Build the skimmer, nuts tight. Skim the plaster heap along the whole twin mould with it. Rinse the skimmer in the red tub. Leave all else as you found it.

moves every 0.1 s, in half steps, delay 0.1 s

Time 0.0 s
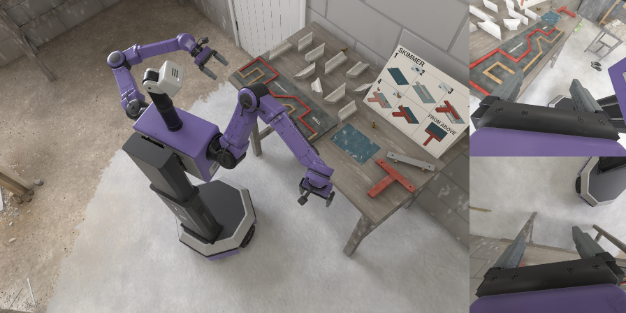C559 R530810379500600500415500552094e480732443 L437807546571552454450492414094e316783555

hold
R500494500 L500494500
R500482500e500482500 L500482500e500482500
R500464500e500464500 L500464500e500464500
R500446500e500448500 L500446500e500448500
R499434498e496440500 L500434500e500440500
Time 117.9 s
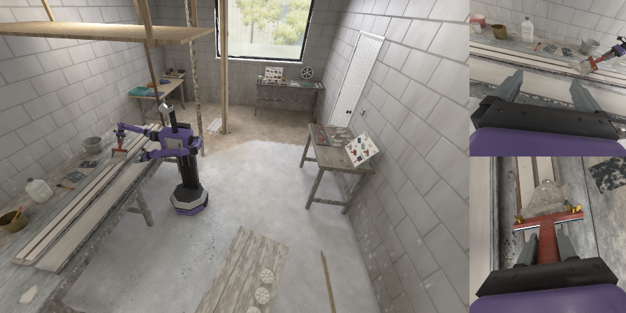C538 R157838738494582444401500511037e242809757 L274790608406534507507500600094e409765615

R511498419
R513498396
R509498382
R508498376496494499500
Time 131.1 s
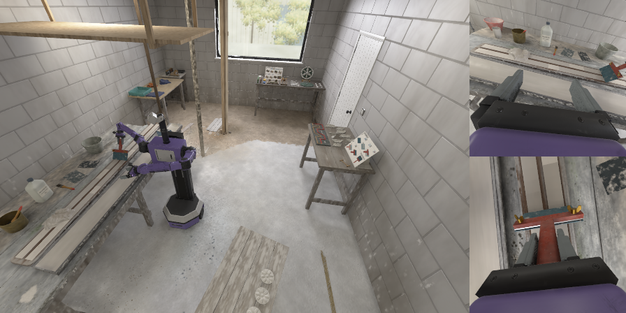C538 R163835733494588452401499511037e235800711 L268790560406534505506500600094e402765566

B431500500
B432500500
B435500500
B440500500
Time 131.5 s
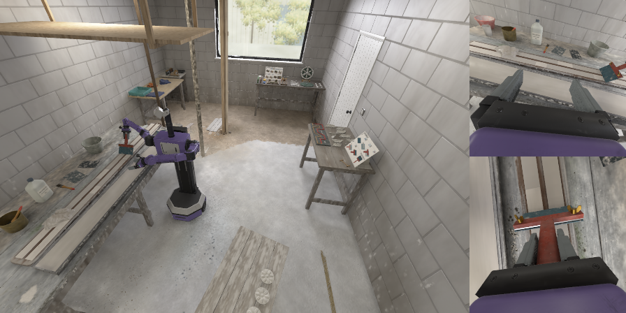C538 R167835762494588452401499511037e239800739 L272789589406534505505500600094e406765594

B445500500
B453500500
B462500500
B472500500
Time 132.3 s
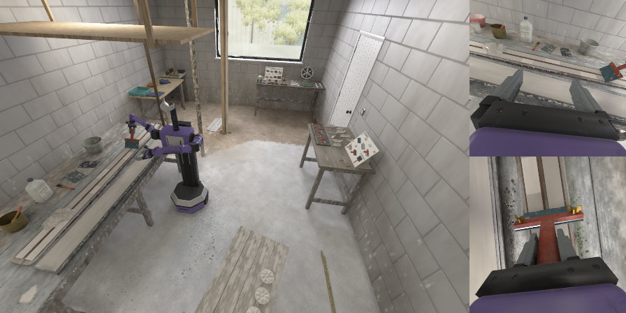C538 R171835790494588452401500511037e244800771 L276789617406534505505501600094e410764626

hold
hold
hold
hold
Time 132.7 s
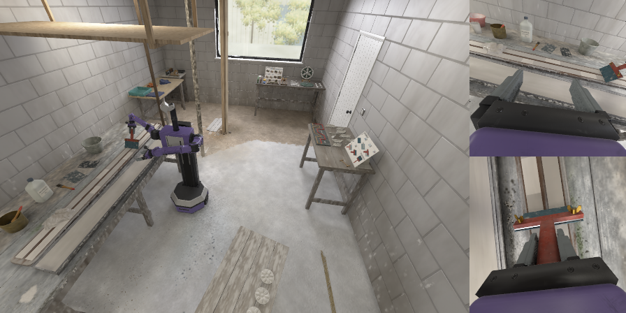C538 R171835790494588452401500512037e244800771 L276789617406534505505500600094e410765626

hold
R498502482497500501500
R495506465493500502500
R492508444489500500500
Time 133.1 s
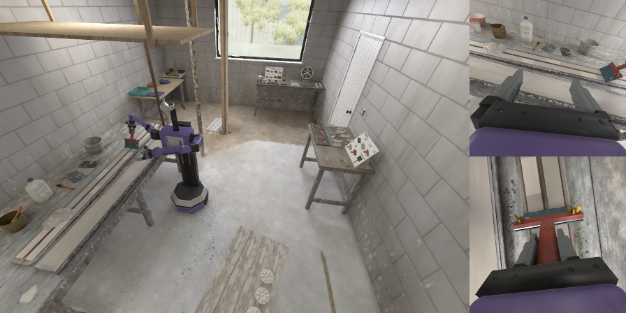C538 R171835789494588452401499512037e244800771 L276790616406534505505500600094e410765626

R488508432489498502500
R489506424489498500500
R489504422
R489502422
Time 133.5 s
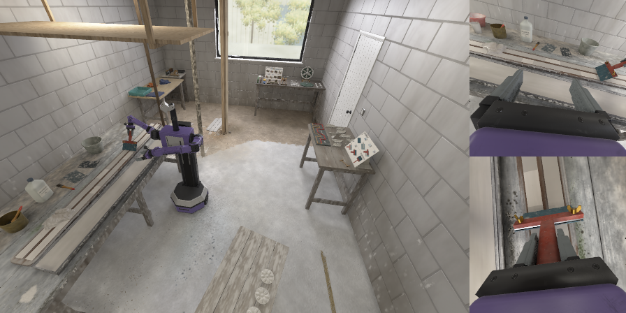C538 R169836778494585448401499511037e245807770 L276790616406534505505500600094e410765626

R489500422496498501500
R490500420
R490500420
R490500420
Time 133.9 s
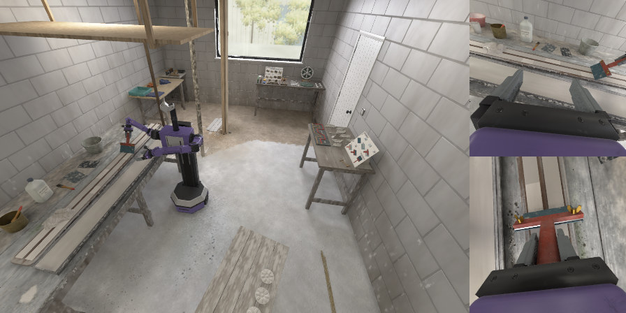C538 R167837766494584446401499511037e246813768 L276790617406534505505500600094e410765626

R490500420
R488500419496500501500
R488500419
R488500419
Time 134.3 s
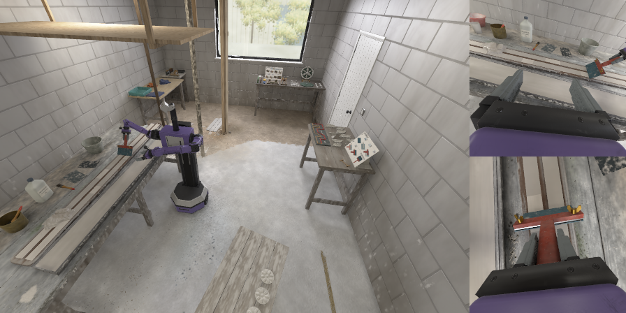C538 R166837753494583445401499511037e246819764 L276790617406534505505500600094e410765626

R490500420498498499500
R489498422498498499500
R490498420
R488500413
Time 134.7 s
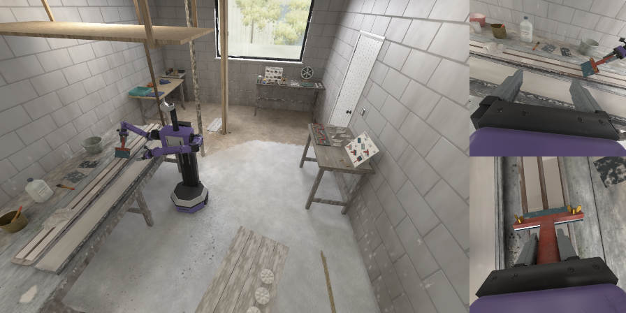C538 R164837741494583445401499510037e244824759 L276790617406534505505500600094e410765626

R488500402496498501500
R486500394
R485500385
R485498380
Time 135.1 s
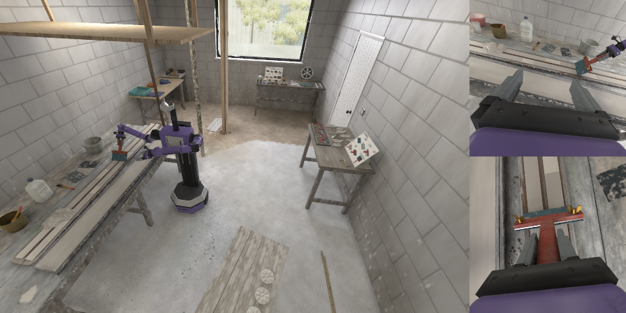C538 R162838726494582443400499510037e241828753 L276790617406534505505500600094e410765626

R484498378
R484498378498500499500e476510453
R484498378e477502462
R485500380e478494473
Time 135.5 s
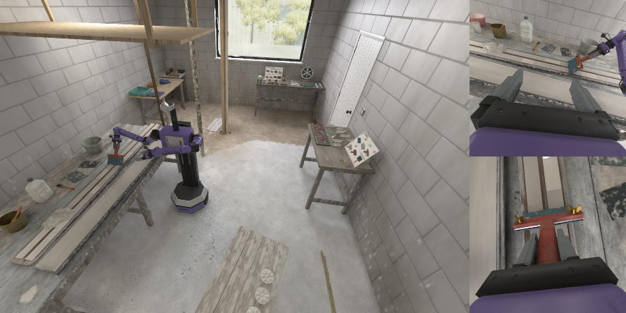C538 R159838706494582443400499510037e237831745 L276790616406534505505500600094e410764626

R486498383e476486479
R487500392498500499500e475484481
R488500402e476482483
R489500411497498501500e476478485
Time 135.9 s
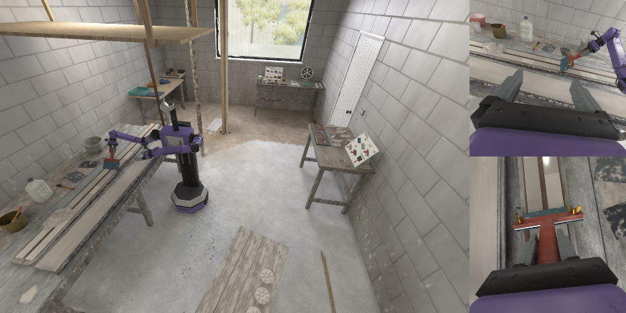C538 R156838688494582443400499510037e233829741 L276790616406534505505500600094e410764626

R489500416e474474489
R489498418498498499500e474474484
R488500419e474472484
R488498419e473472480
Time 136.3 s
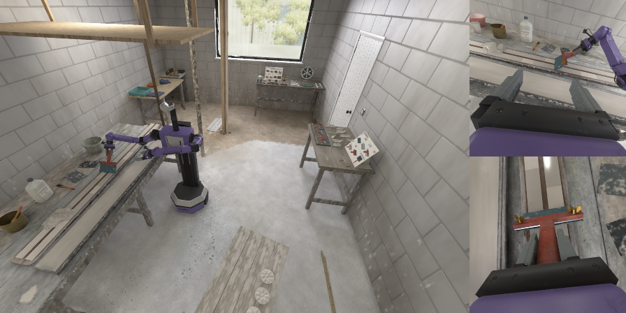C538 R154838675494581442400499509037e229826738 L276790617406534505505500600094e410765626

R488498419e473468480
R490498420498500499500e471462481
R488500419e470456483
R490500420498498499500e469454479
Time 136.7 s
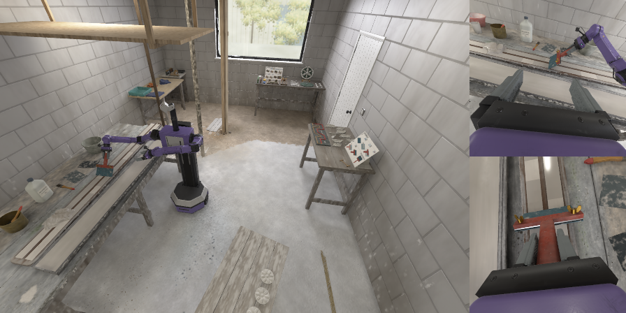C538 R153838662495581441400500509037e225821735 L276790616406534505505500600094e410765626

R488500419e469450474
R489498418498498499500e468446470
R487500415e466438465
R486500412e469430462
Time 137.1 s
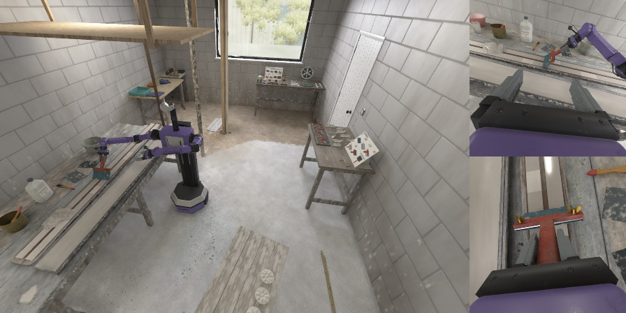C538 R151839648495580441400500507037e220814731 L276790616406534505505500600094e410765626

R486500412498498499500e467416455
R486500412e469406444
R486500412e472390435
R483500416500500500500
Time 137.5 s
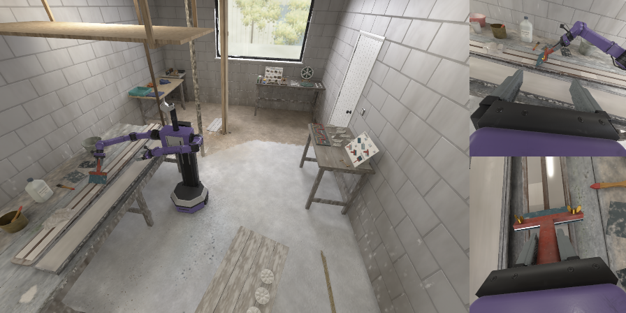C538 R149839634496579439400500506037e215802724 L276790616406534505505500600094e410764626

R480498419
R478498429
R481498438
R489498454
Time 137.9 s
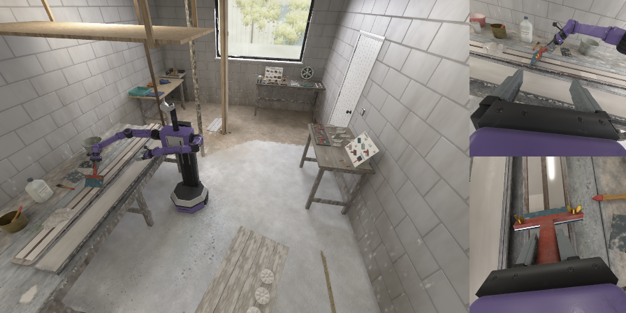C538 R146839622497579439400500506037e212783710 L276790616406534505505500600094e410765626

R497500473499500502500
hold
hold
hold
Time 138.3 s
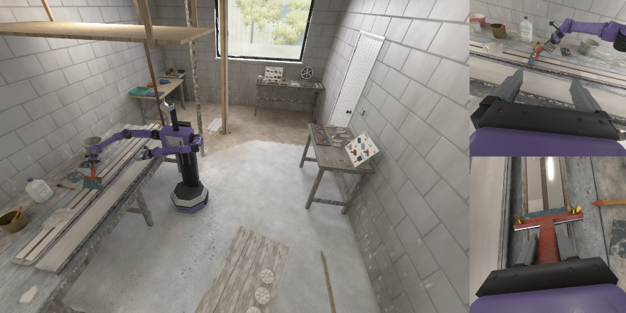C538 R146839617496579439400500506037e213780701 L276790616406534505505500600094e410765626

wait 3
R501498498
hold
hold
R504500514499502502500
R506502532500504500500
R510506550
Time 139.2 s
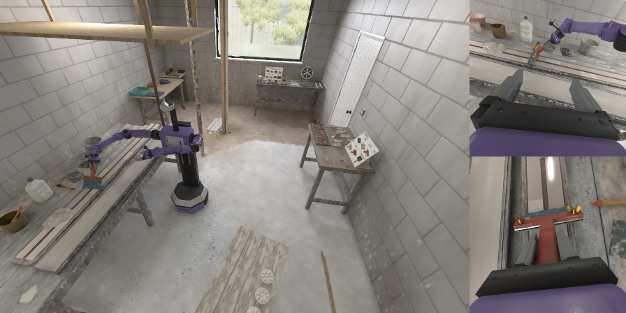C538 R146839617496579439400500506037e213780702 L276790616406534505505500600094e410765626

R516508558
R517508559e501598587
R517506559498500499500e512602581
R515504567501502498500e518586570
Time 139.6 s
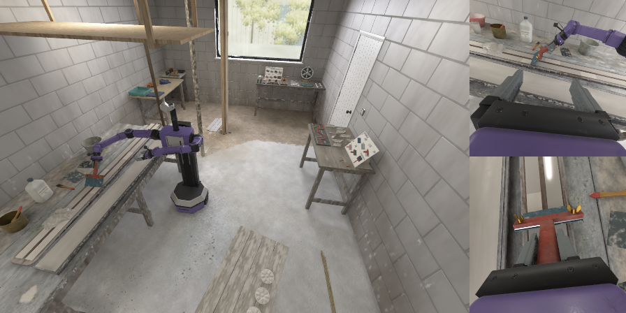C538 R147840626495579439400499508038e212789715 L276790617406534505506500600094e410765626

R510500575
R508498579
R508498579
R509498577
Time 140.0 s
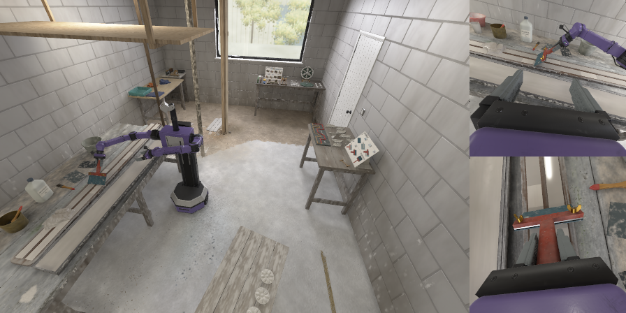C538 R149840635494579439400499508037e215801726 L276790616406534505506500600094e410765626

R510498575
R512498574503502499500
R512498574
R511498576
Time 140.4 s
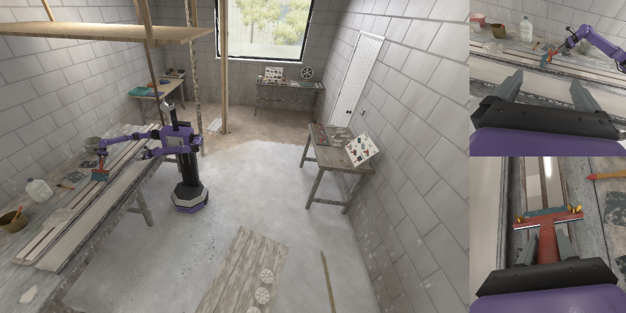C538 R151840647494579439400499509037e218807734 L276790616406534505506500600094e410765626

R511498576
R512498574
R512498574
R512498574
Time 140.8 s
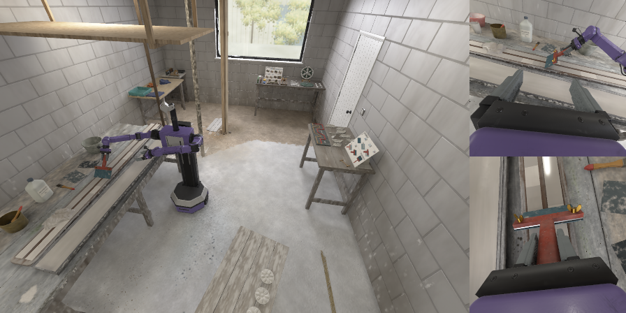C538 R152840659494579439400499510037e223811741 L276790616406534505506500600094e410765626

R512498574
R510498574
R510498574
R511498572503500499500
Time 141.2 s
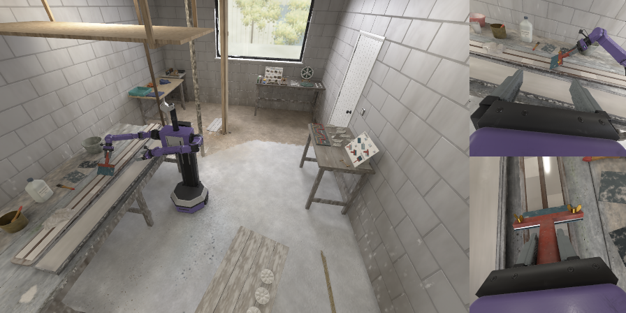C538 R154840670494579439400499509037e227812748 L276790616406534505506500600094e410765626

R513498572
R513498572
R511498572503502499500
R509498565
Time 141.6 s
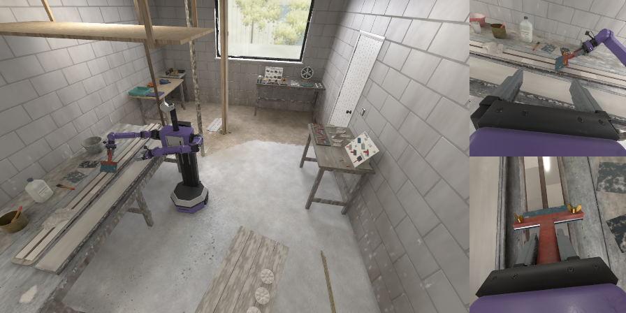C538 R156840681494579440400499509037e231813754 L276790616406534505506500600094e410765626

R509498554
R506498536
hold
hold
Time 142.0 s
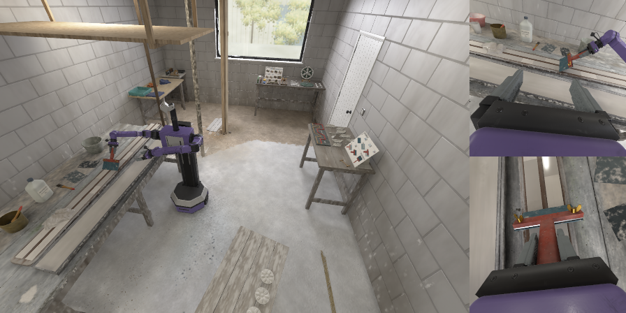C538 R157840690493580440401499510037e235813758 L276790617406534505506500600094e410765626

R501500503501500498500
hold
hold
R499478496510502495500
R500454489517502493500
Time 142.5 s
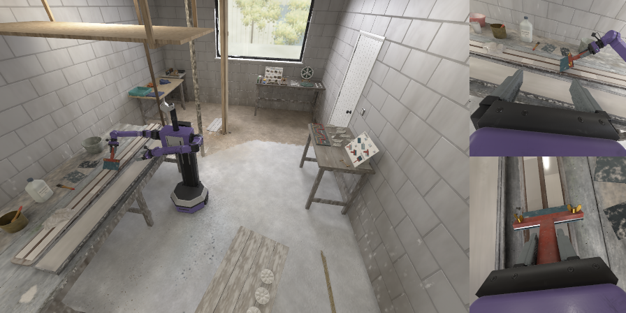C538 R157840691493580440401499510037e235813759 L276790616406534505505500600094e410765626

R500424483528504493500
R500404481533504497500
R501398490537504496500
R502406501542504494500
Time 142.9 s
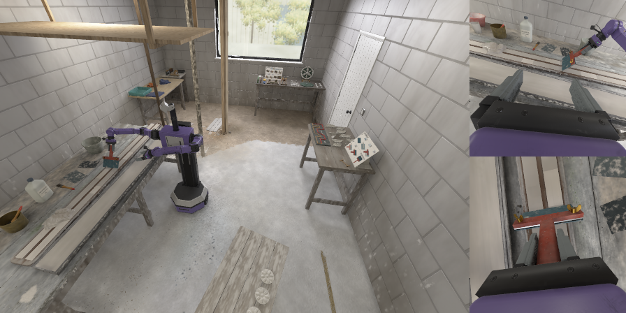C538 R157829690496589454401501512037e230804757 L275790616406534505505500600094e410765626

R502414511545504492500
R503422516547504493500
R502430520549502494500
R503438520549504494500
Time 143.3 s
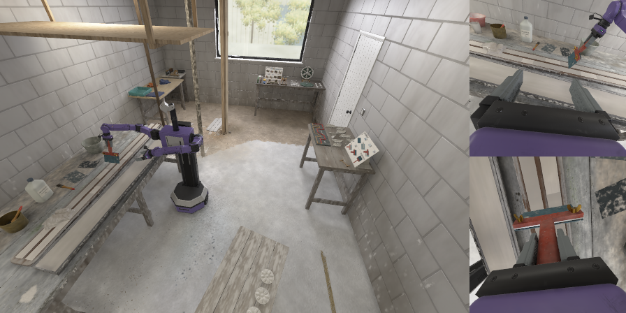C538 R157816692499598478401502514037e223789751 L275790616406534505505500600094e410765626

R503450520549504494500
R502462520547504493500
R499476521548504491500
R499488521548504491500
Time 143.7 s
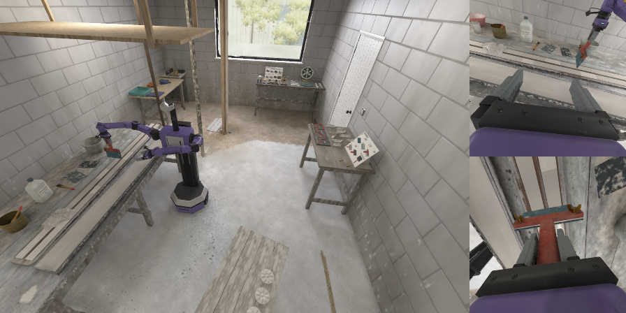C538 R157809695503600505401502517037e220777743 L276790616406534505505500600094e410765626

R498500523549502492500
R498510525549502492500
R497518527550504490500
R497522527550504490500
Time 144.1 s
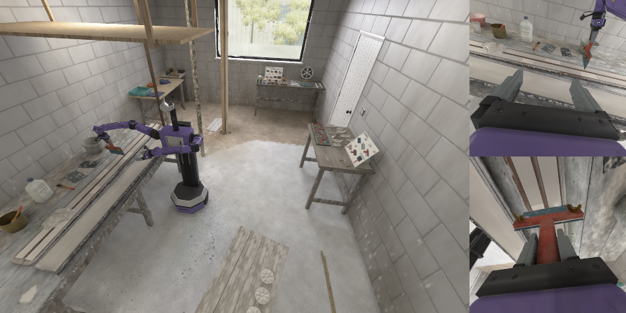C538 R157809698508594532402502519037e218769734 L276790616406534505505500600094e410765626

R496526528548504489500
R498528529548502489500e493486436
R499526527541502491500e495488443
R500520525535502491500e503476442
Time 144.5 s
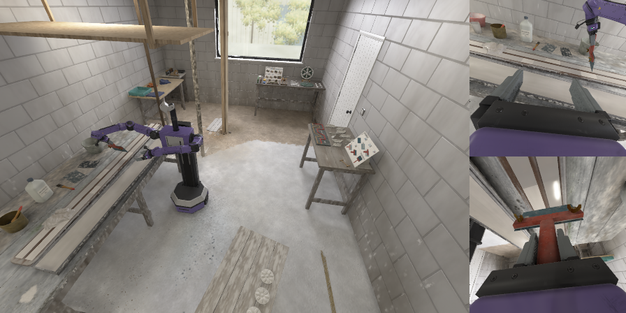C538 R156814703514582555402503522037e216767724 L276790616406534505505500600094e410765626

R500516519529502495500e510458429
R499516515525502496500e512460424
R498518512525502496500e511474419
R498520512527502495500e509492420
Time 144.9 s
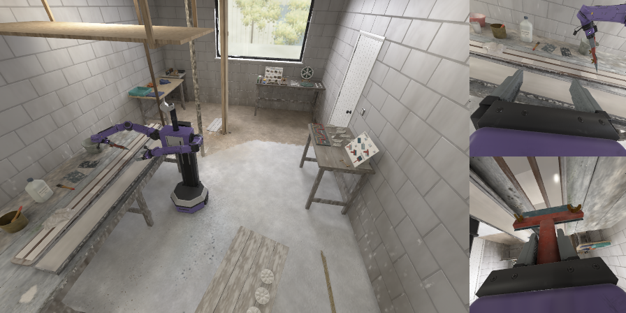C538 R156817706518572567403503523037e216762714 L276790617406534505505500600094e410765626

R499516510523500495500e507500437
Re506502460
hold
hold
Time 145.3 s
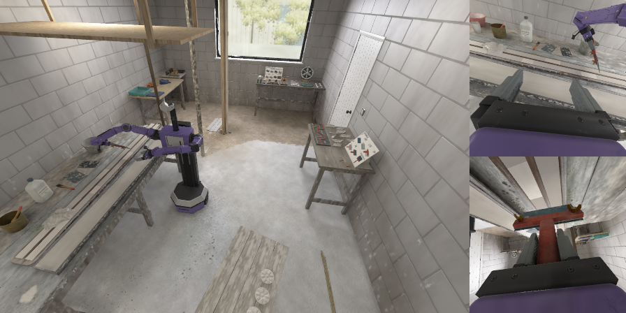C538 R155820707520564574403502524037e217761704 L275790616406534505505500600094e410764626

hold
R502496501504500501500
hold
hold
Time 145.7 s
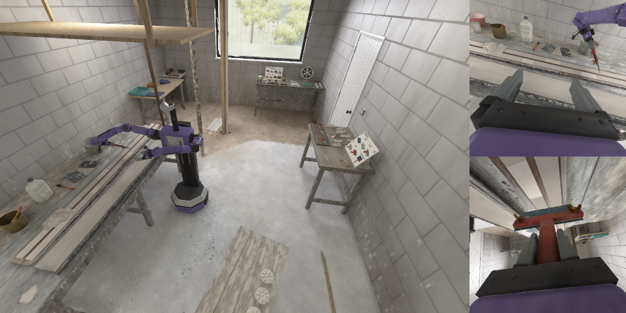C538 R155820708519564574403502524037e217761703 L276790616406534505505500600094e410765626

hold
hold
B502500500
B506500500
B510500500
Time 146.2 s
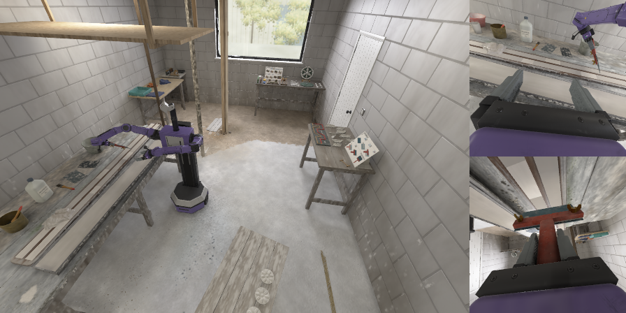C538 R155820707519564575403501524037e217761702 L276789616406534505505500600094e410765626

B515500500
B519500500
B524500500
B528500501
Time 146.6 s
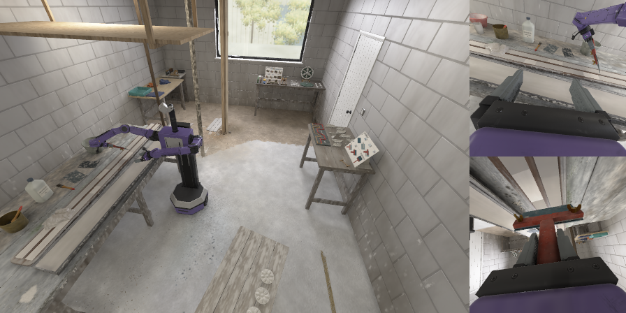C538 R154820700519564575403501524037e216761697 L275790609406534505505500600094e410765620

B532500501
B535500501
B539500500
B543500500
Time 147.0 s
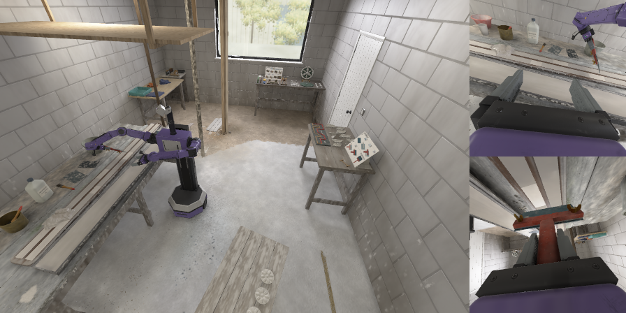C538 R152820686519564575403501523037e214761683 L273790595406534505505500600094e408765607

B547500501
B550500501
B553500501
B556500501
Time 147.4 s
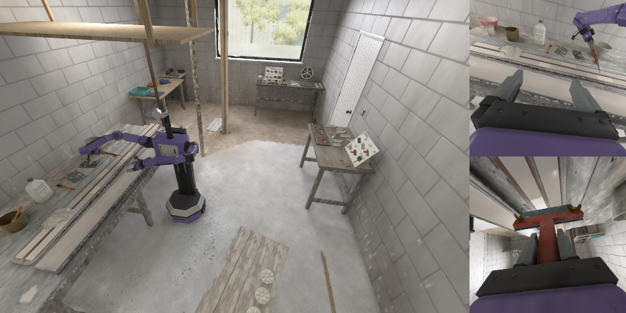C538 R150820665519564575403501523037e212761663 L270790575406534505505500600094e405765587

B560500501
B562500501
B565500501
B567500501
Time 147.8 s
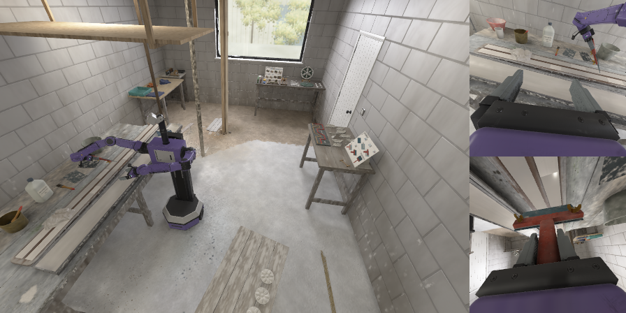C538 R146820639519564575403501523037e209761638 L267790549406534504505500600094e402765562

B569500501
B570500501
B572500501
B574500501
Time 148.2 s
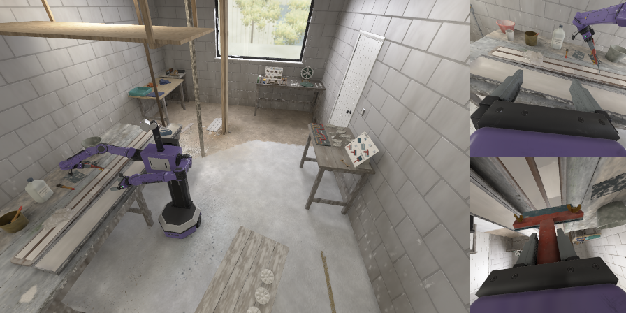C538 R142820609518564575403501523037e205761609 L264790519406534504504500600094e399765534

B575500502
B576500502
B577500502
B577500501
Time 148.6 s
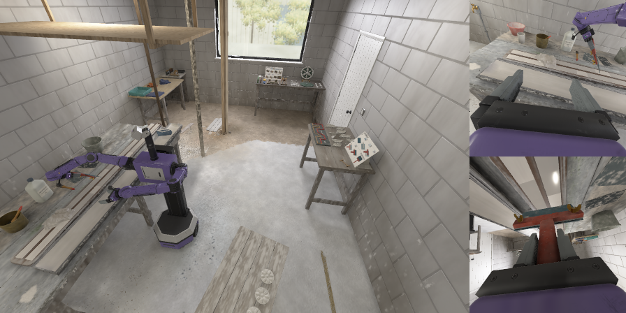C538 R138820576518564575403501522037e201761576 L260790487406534504504500600094e395765502

B577500501
B577500501
B577500501
B576500501
